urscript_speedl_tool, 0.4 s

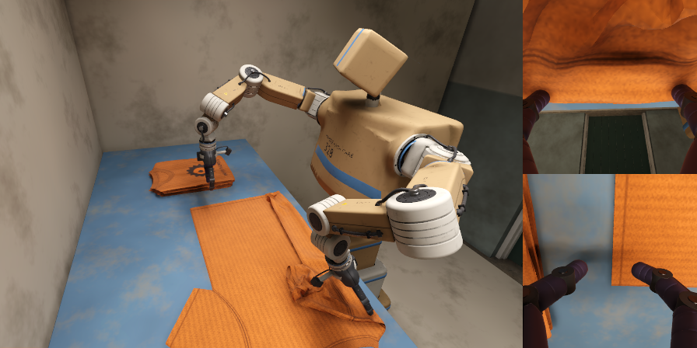R -177 561 952, 0 100 1, 34 1 -94, 41, tips 0 -29 146, 0 28 147. L 276 641 537, 44 88 16, -34 0 94, 115, tips 0 66 146, 0 -65 146. Base. Camera 662, 2 47 88, 100 -4 0

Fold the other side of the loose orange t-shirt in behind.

speedl(in_tool([0.000, 0.000, 0.000, 0.00, 0.00, 0.00]), a=5) # right
rq_move(173) # right
set_thumb([0.000, 0.000, 0.000]) # right
set_index([0.000, 0.000, 0.000]) # right
speedl(in_tool([-0.018, 0.001, -0.056, -0.01, 0.14, 0.01]), a=5) # left
rq_move(23) # left
set_thumb([0.000, 0.000, 0.000]) # left
set_index([0.000, 0.000, 0.000]) # left
set_base([0.000, 0.000, 0.000])
